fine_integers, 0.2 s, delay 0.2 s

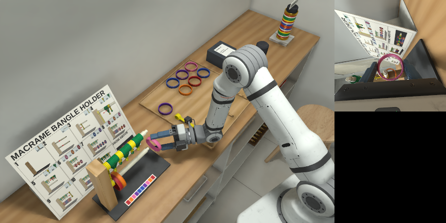R 559 240 104, 44 89 -14, -10 -11 -99, 67. Base. Camera 15 547 1015, 54 -36 -76, -56 -83 0
55869,23986,10446,-16719,4225,-3121,6698,0,0,0

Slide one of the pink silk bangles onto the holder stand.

54955,25561,10521,-16008,5231,-2679,5736,-2,3,-2
